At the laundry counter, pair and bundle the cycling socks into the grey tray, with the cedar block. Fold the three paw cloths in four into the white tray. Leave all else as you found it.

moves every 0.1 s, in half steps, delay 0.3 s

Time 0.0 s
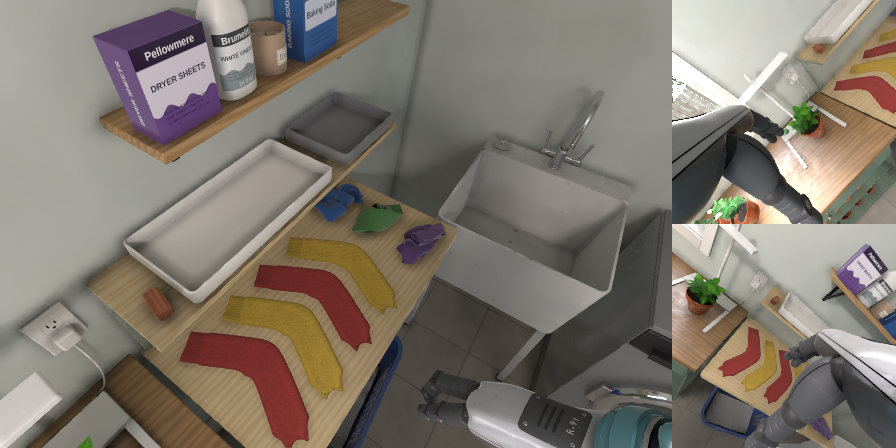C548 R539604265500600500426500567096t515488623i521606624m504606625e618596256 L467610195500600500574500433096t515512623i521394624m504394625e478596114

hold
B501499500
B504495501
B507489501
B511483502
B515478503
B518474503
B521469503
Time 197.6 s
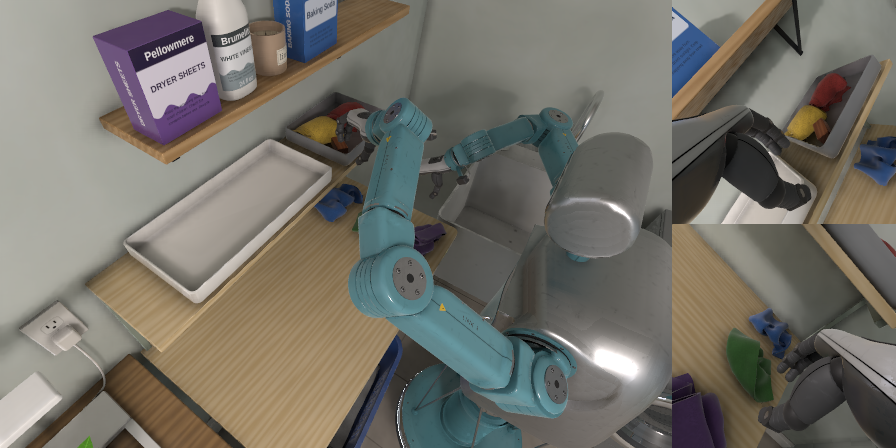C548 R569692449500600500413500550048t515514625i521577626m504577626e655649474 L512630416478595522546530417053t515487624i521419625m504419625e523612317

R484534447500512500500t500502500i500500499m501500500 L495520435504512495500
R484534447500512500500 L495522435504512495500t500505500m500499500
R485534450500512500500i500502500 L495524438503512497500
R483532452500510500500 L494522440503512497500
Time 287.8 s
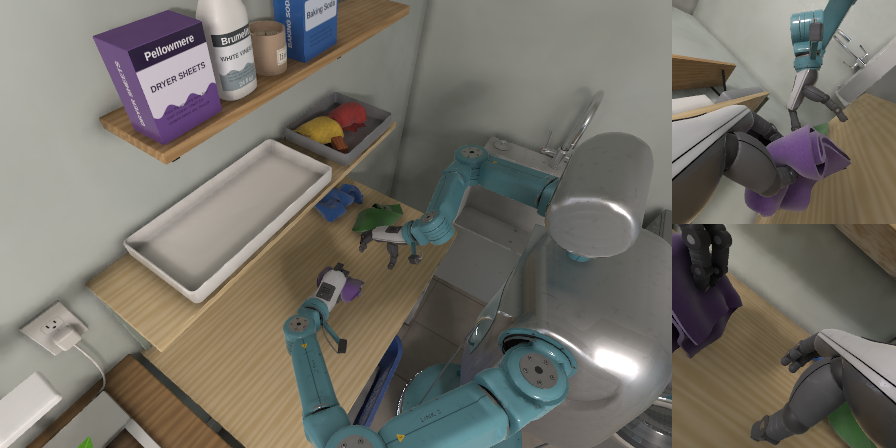C548 R536713405485599496419490558080t515500625i521594626m504594626e601669454 L508703375518579559471562427012t513462622i521437625m504435626e513658267

R539472562503504500500 L512454520507478495500
R539474562503508500500 L514452520507478495500
R538476561503508500500 L513450519508478496500t506481493i500516494
R535480558504508498500 L509448518507478498500
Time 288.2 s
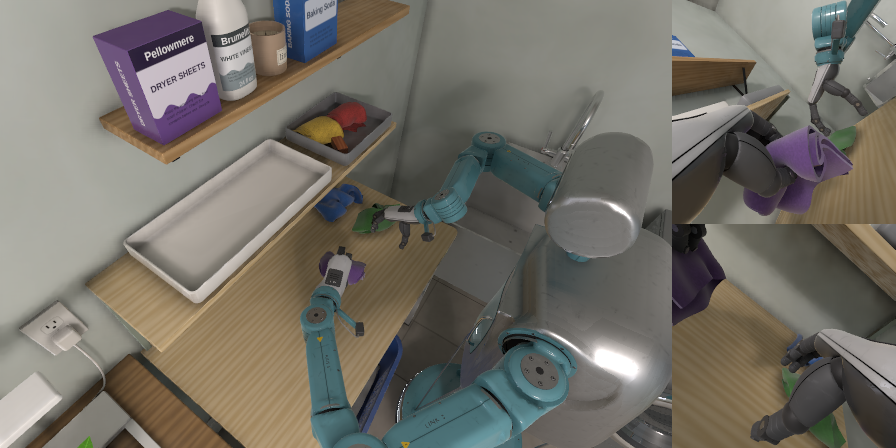C548 R544706419485599498420489558080t515500625i521594626m504594626e613664464 L510693380510575565484566427011t512462622i521437625m504434626e515656265

R533484557504508498500 L506444518507476498500
R531488556504508498500 L503438521508476499500m501512495
R528492550505508497500 L502434523509476502500
R523496544505508497500 L500430521507476504500i498516494
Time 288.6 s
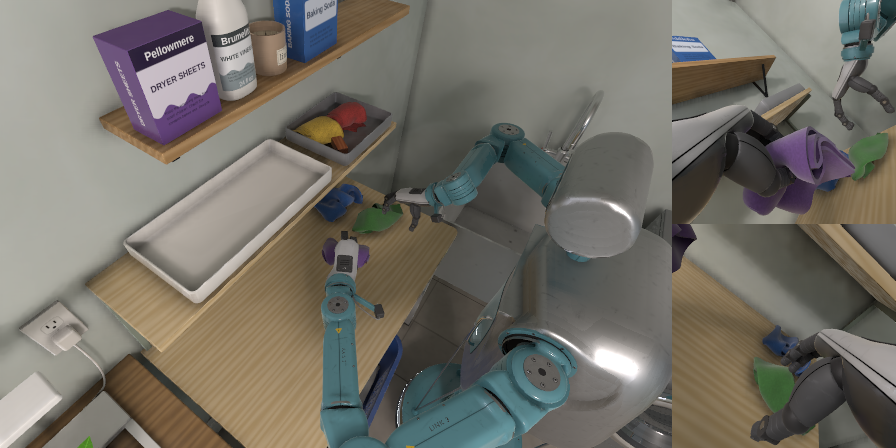C548 R552701432485599502423487563080t515500625i521594626m504594626e626660470 L512681385501572570498570428011t511462622i522438625m504434626e515654264

R519498537503508497500 L501428517506476505500
R517500530503506497500 L503428515505474504500
R513500522 L504432511505472504500
R508502515503502500500 L501434508503472505500
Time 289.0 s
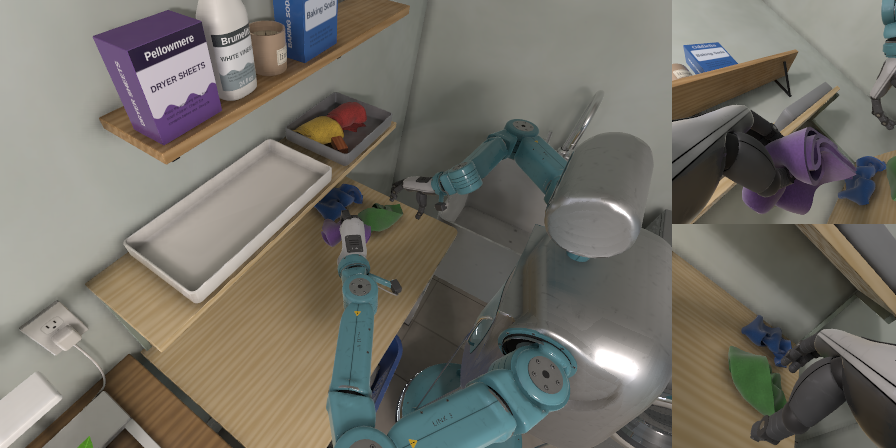C548 R558699442487599506427487567080t515500625i521594626m504594626e636658473 L512667389487568572510573433011t510462622i521438625m505434626e514649266

L498438506502472504500
R500500503 L492444506500472500500e501446533
L488448508500470500500t509480492e502446538
L481452510500470500500
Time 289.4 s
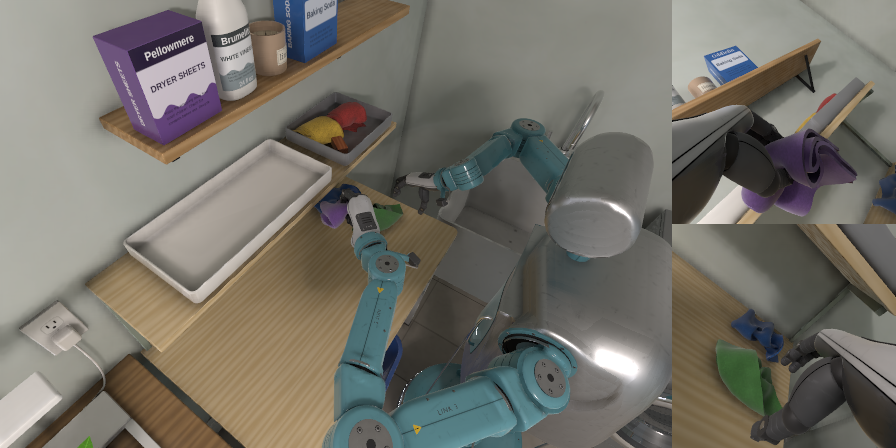C548 R561699447488599507428486568080t515500625i521594626m504594626e641658473 L512652392470566569521575438010t509462622i521439625m505434626e513641271

L477458512500472497500
L474462512500472494500
L480464512498472493500m499513495
L482466511498472493500
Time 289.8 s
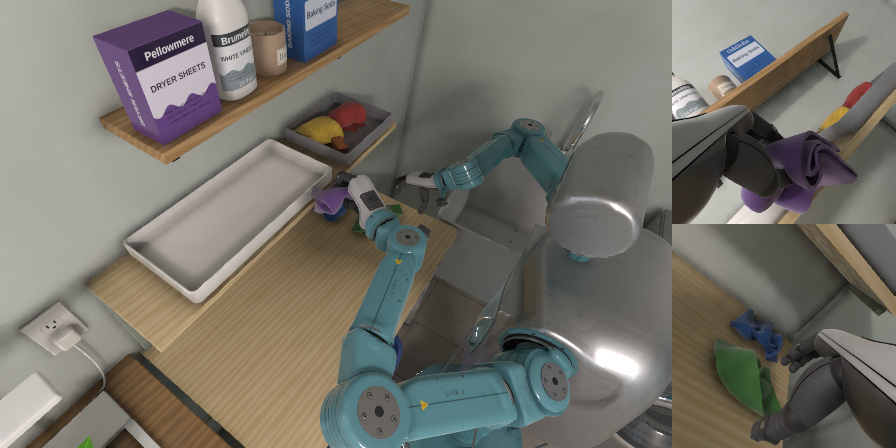C548 R561699447488599508428486568080t515500625i521594626m504594626e641658473 L508641393456566561534575443010t507462622i521440624m505435626e513631279

L484468510498472493500i500514495
L484470510496474492500t511479492
L481474513497478495500e516466540
L474480518497482495500t511478492
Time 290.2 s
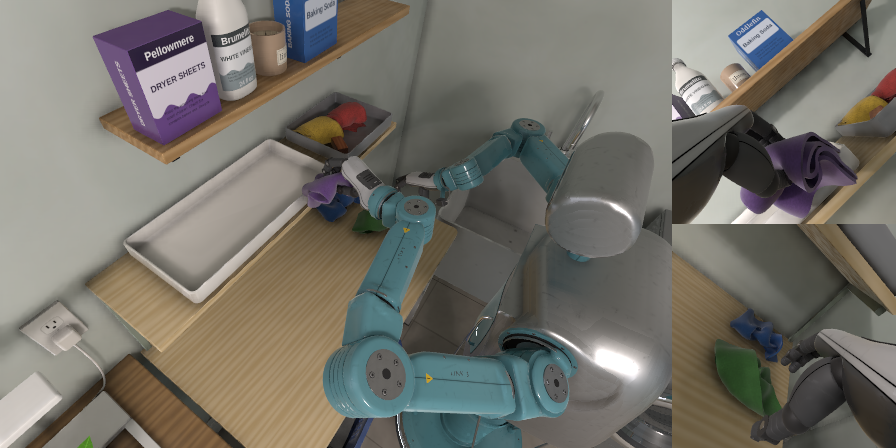C548 R561699447488599508428486568080t515500625i521594626m504594626e641658473 L503634395449570550549572451009t506463622i521441624m504436626e514623288

L464486524498486496500t511477492i498513495
R500500500 L456490531500490497500
L448496537498494499500m501512496
L441498539e497508534
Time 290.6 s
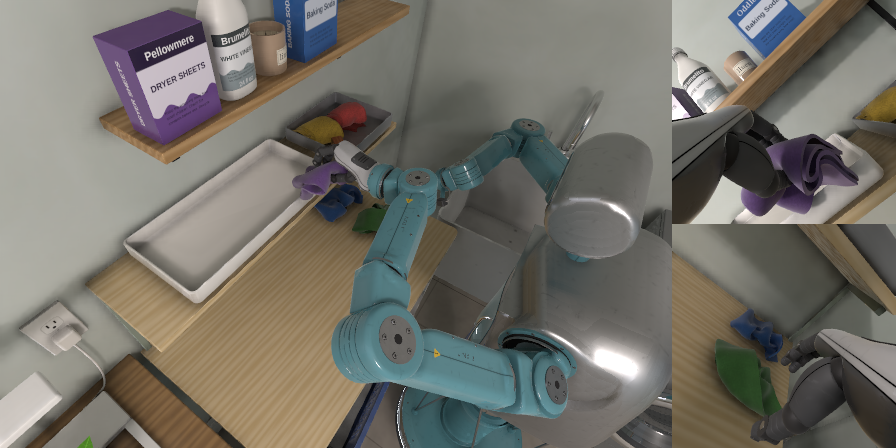C548 R561699447488599508428486568080t515500625i521594626m504594626e641658474 L498629398445573540560568457009t506464622i522443624m504437626e517616297

L441500539t512476491i499513495e500504531
L446502536m500512495
L456500531502500501500
L464500524
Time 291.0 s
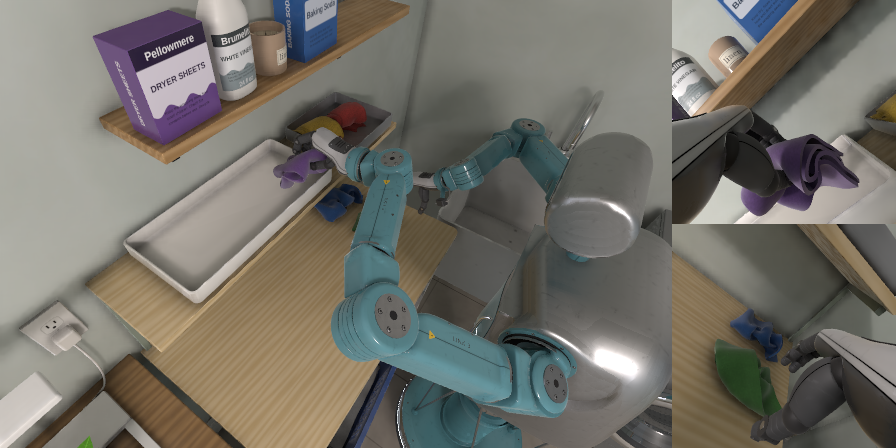C548 R561699447488599508428486568080t515500625i521594626m504594626e641658474 L486628406445575537562567459009t506464623i521443624m505437626e517617304

L474500518t512475491m500513495
L484500510
L493500505
Li499513495
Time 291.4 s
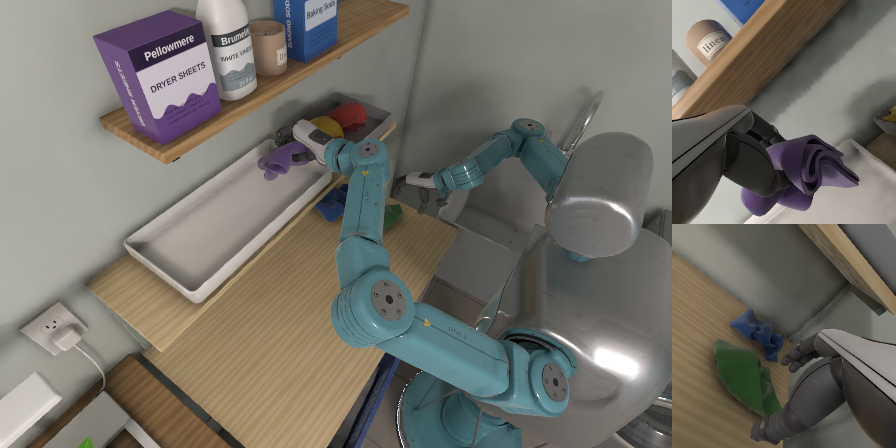C548 R561699447488599508428486568080t515500625i521594626m504594626e641658473 L477628412444574537562567459009t506464623i521444624m505437626e516619310

hold
Li499514494
Lt512474490
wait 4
L495500503
L488502508
L477504517
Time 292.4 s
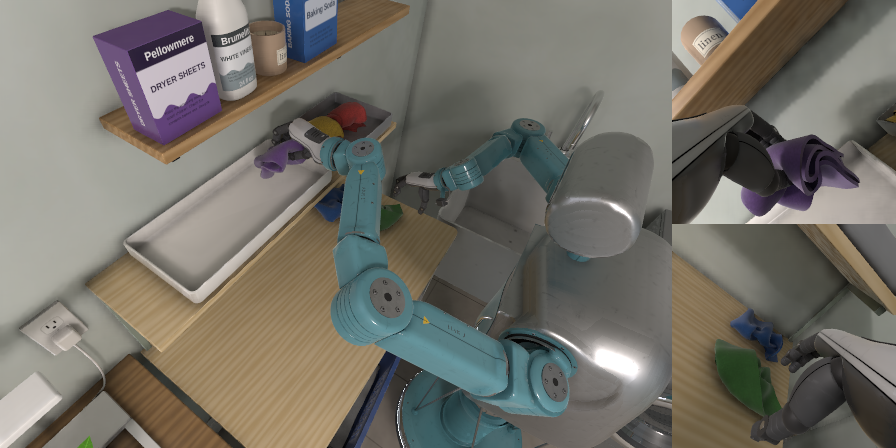C548 R561699447488599508428486568080t515500625i521594626m504594626e641658473 L476628413444574538562567459009t506464623i521444624m505437627e516620312

L469506524
L460506529
L454508532e507508538
L457510532500500500500
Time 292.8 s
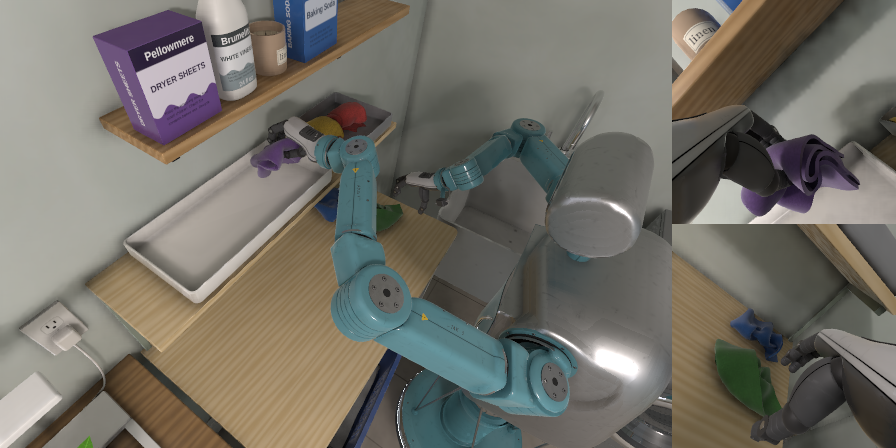C548 R561699447488599508428486568080t515500625i521594626m504594626e641658473 L472629416444574537562567459009t506464623i521444624m505437627e516621314

L463512529
L472516521
L481520513500500500500
L490526505498500499500
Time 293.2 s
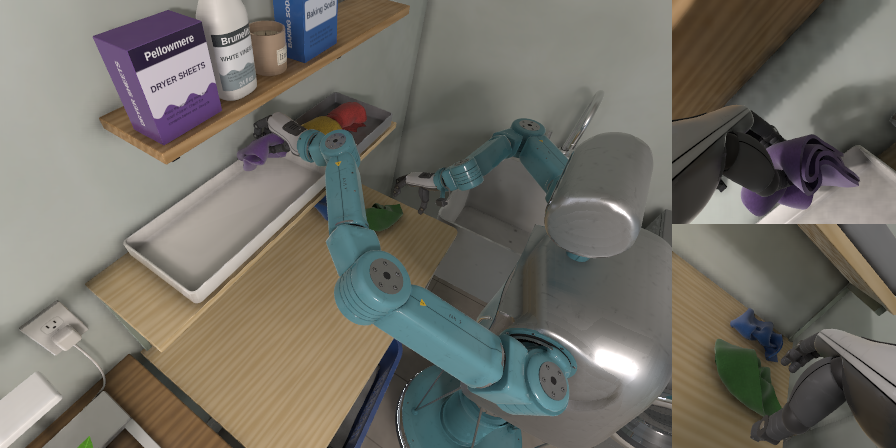C548 R561699447488599508428486568080t515500625i521594626m504594626e641658473 L463631422445575537562567459009t506464623i521444624m505437627e518623322

L498526499
L505526497497500497500
L508522494497498495500
L511518493497498495500
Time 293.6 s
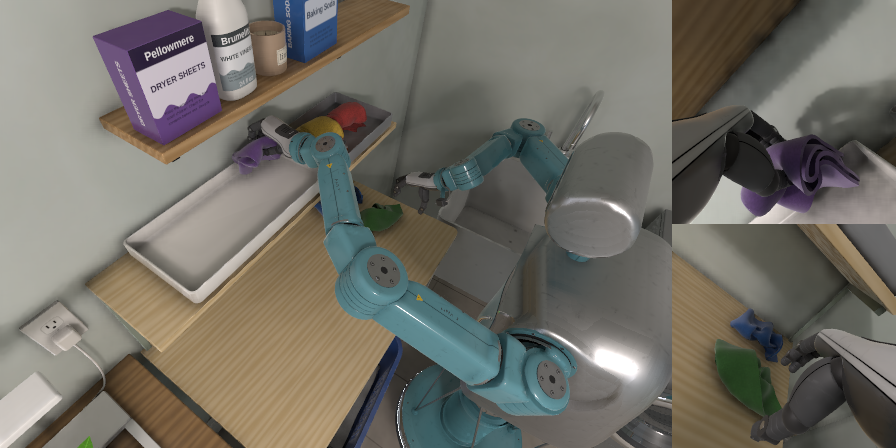C548 R561699447488599508428486568080t515500625i521594626m504594626e641658473 L459636425445575537562566458009t506464623i521444624m505437627e518626326

L514516493497500495500
L512516492497500495500
L511516491497500495500
L512516492497500495500
